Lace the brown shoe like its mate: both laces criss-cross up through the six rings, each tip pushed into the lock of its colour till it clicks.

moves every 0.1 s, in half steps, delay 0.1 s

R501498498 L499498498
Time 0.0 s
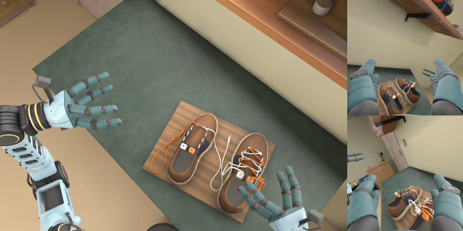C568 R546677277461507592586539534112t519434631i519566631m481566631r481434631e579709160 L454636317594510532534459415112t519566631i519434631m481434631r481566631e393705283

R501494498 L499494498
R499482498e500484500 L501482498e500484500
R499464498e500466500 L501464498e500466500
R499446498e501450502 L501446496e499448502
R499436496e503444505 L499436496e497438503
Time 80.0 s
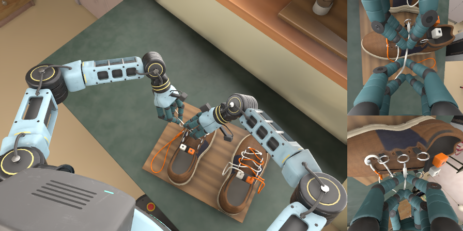C568 R499722329434575497451454426000t519492631i519509631m481504633r481493632e565657263 L485725339524586455444474421000t518505632i519494633m481496632r481508632e400663340

R503504495 L504504493
R508502492 L506502491
R513502489 L511500489
R516502486 L517502484
R521502483 L520502480
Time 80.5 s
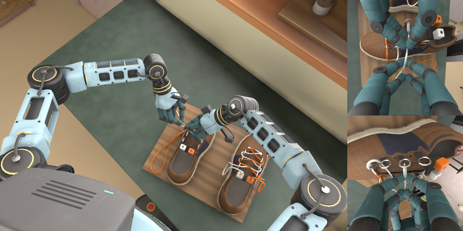C568 R501723328434575497451455426000t519492631i519509631m481504633r481493632e565657262 L486726338524586455444474421000t518505632i519494633m481496632r481508632e401664340

R522502481 L520502478
R519502482 L517502482
R516502486 L514502485
R511502490 L509500490
hold
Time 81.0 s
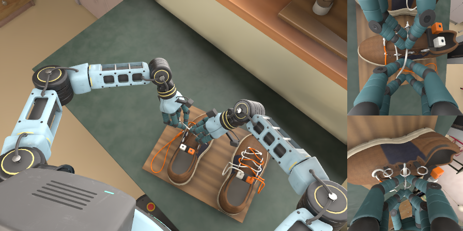C568 R505724325434575497451455426000t519492631i519509631m481504633r481493632e568657259 L490727335524586455444474421000t518505632i519494633m481496632r481508632e404665340

R501500496 L501500496
hold
hold
hold
hold
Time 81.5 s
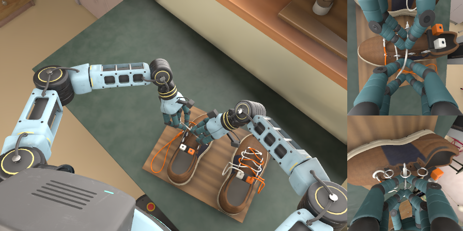C568 R505724324434575497451454426000t518492631i519509631m481504633r481493632e568657259 L490727334524586455444474421000t518505632i519494633m481496632r481508632e404665340

Rt500506497m500487494
Rt500502498i500495497m500494496r500506496
Rt500497499i500501499m500504498r500498498
Rt500495500i500504500m500509499r500495499
Ri500505500m500508499
Ri500504501r500496500
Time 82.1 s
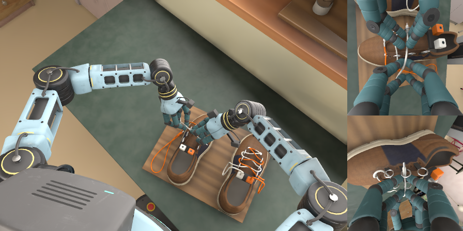C568 R505724324434575497451454426006t519489631i519511631m481509631r481490631e568657259 L491727334524586455444474421000t518505632i519494633m481496632r481508632e404665340

Ri500502500
hold
hold
R501496498 L501498496
R502490501
R505480505 L503498495
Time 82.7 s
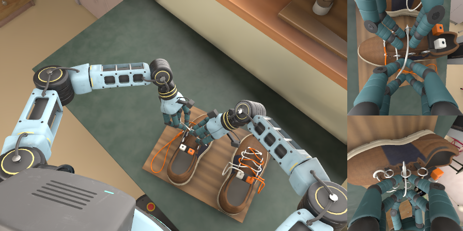C568 R505724324434575497451454426010t519487631i519514631m481513631r481487631e568657259 L491727334524586455444474421000t518505632i519494633m481496632r481508632e404665340

R506474508501500498500
R511472507501498496500
R517478498500496492500t500498500i500502500m500502500r500498500
R530492481498492485500
R538506465497490479500
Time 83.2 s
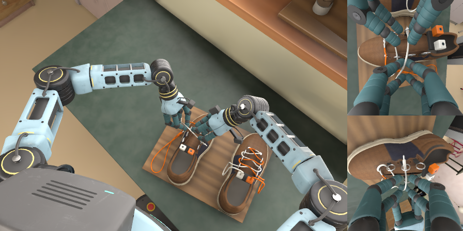C568 R508720325436577497451456425012t519486631i519514631m481514631r481486631e569655259 L491727334524586455444474421000t518505632i519494633m481496632r481508632e405665340

R545514454496488476500
R543516454496488476500
R538516458497490479500
R527512468498492483500
R516506479
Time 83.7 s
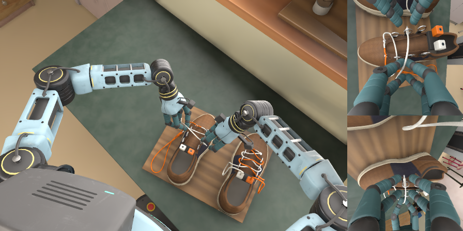C568 R516723317449586491450462422014t519485631i519515631m481515631r481485631e571651256 L491727334524586455444474421000t518505632i519494633m481496632r481508632e405665340

hold
R502500494499498498500
R501500498
hold
hold
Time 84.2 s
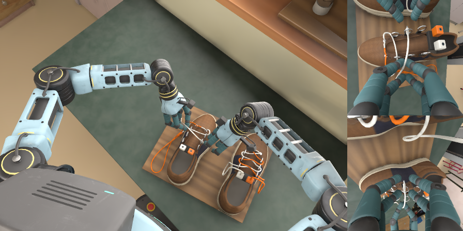C568 R518724316452587489450463422014t519485631i519515631m481515631r481485631e572650255 L491727334524586455444474421000t518505632i519494633m481496632r481508632e405665340

hold
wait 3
R496498499
hold
hold
hold
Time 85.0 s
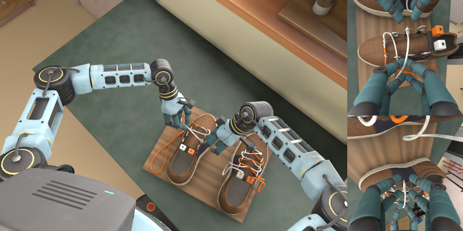C568 R517723316452587489450463422014t519485631i519515631m481515631r481485631e572650255 L491727334524586455444474421000t518505632i519494633m481496632r481508632e405665340

hold
R499504496t500501500i500499500m500498500r500502500
R497508495500502500500t500502499i500496499m500496499r500504499
R495514495501504498500i500498499m500498499r500502499
R493518494t500502499i500497499m500497499r500503499
R492522492501504498500t500500501i500499500
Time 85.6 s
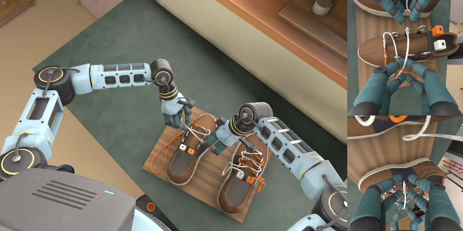C568 R517725316452587489449463422010t519487630i519513630m481512630r481487630e572650255 L491727334524586455444474421000t518505632i519494633m481496632r481508632e405665340

R492524492500504500500t500501500i500498500m500497499r500503499
R494522492
R494522492t500499500i500502501m500502501r500498501
R496518493t500499501i500502501
R496514493
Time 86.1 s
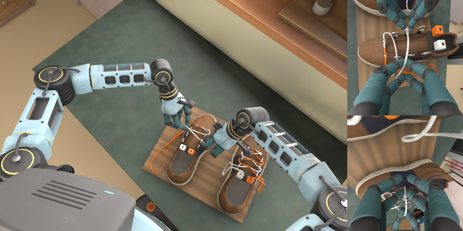C568 R516729315452587490448463423008t519488630i519512630m481510630r481490630e572652255 L491727334524586455444474421000t518505632i519494633m481496632r481508632e405665340

Rm500502501
hold
hold
Rt500505500i500496500m500495500r500504500
hold
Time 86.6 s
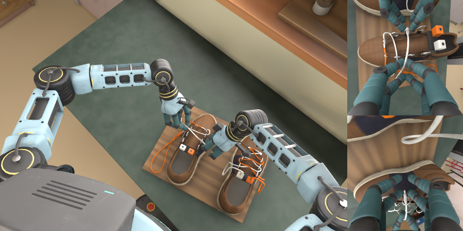C568 R515731314452587491447463423010t519487631i519513631m481513631r481488631e572653255 L491727334524586455444474421000t518505632i519494633m481496632r481508632e405665340

Rt500506500i500496500m500495500r500504500
Rt500506500i500496500r500502500
Ri500496500m500500499r500499500
Ri500496500m500500499
Rt500502499i500497499m500495498r500504499
